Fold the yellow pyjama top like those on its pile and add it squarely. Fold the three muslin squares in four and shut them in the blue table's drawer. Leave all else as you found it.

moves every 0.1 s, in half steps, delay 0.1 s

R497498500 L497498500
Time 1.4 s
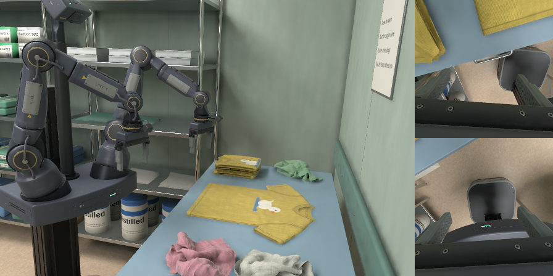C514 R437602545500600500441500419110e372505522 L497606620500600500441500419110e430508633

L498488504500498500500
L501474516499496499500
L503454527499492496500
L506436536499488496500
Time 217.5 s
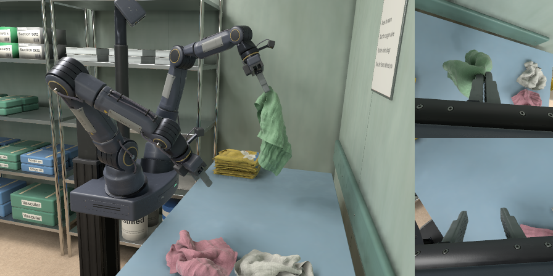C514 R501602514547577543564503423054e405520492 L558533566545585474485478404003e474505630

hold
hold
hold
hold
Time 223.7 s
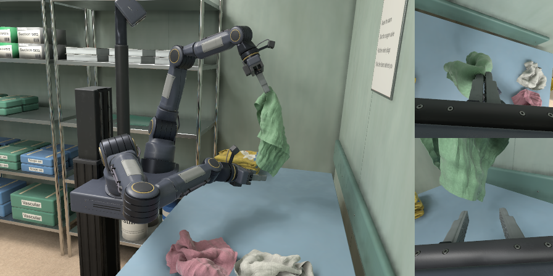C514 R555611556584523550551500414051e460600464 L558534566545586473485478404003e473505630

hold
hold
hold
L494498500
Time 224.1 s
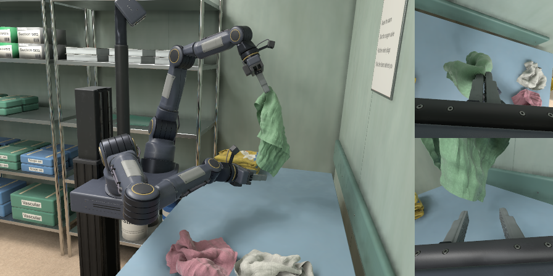C514 R555611556584522550551500414051e460600464 L558534566545586473485478404003e473505630

L489496497
L482496492
L478496491
L476494489
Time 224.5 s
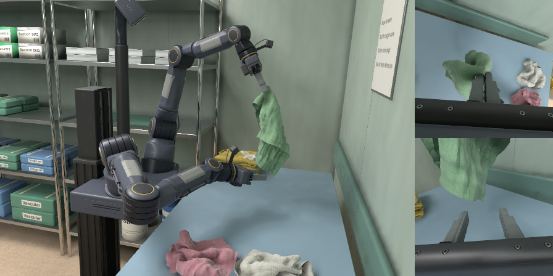C514 R555611556584522550551500414051e460600464 L555533565545585474485478404003e472505630

L476494489
L476496489
L475496488
L476494489
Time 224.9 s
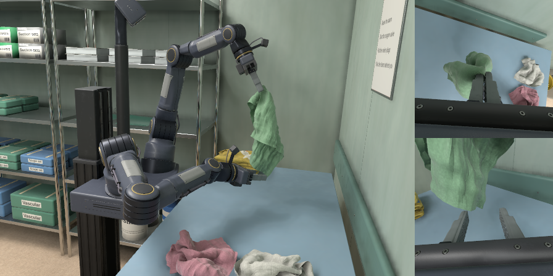C514 R555611556584522550551500414051e460600464 L551532562545586474485478404003e470505630

L476494489
L476496489
L476496489
L476496489
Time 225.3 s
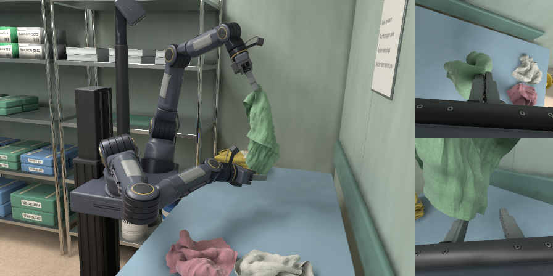C514 R555611556584522550551500414051e460600464 L546532559545585473485478404003e469504630

L478496491
L480496494
L485496495
hold
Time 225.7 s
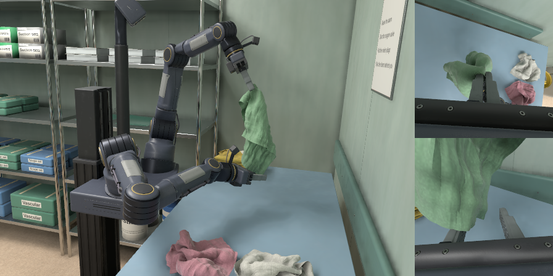C514 R555611556584522550551500414051e460600464 L542531557545585473485478404003e467504630

hold
hold
R500500503500500500460
R499500501500500500460
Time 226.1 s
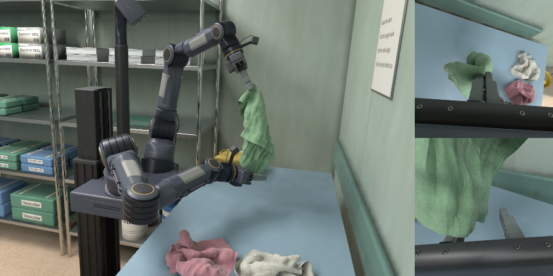C514 R555611556584522550551500414051e460600464 L541531556545586474485478404003e467504629

R499498501500500500460
hold
R500498503500500500460
R499498501500500500470
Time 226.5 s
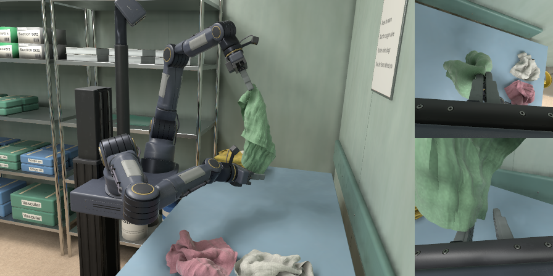C514 R555611556584522550551500414023e460600464 L541531556545585473485478404003e467504629

hold
hold
hold
hold
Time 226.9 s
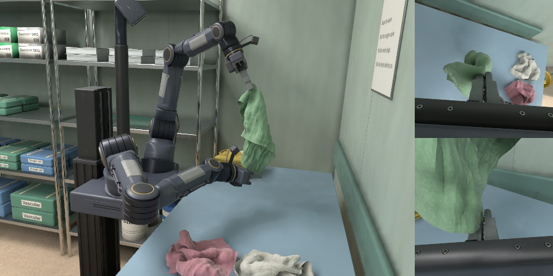C514 R555611556584522550551500414001e460600464 L541531556545585473485478404003e467504629

hold
hold
hold
hold
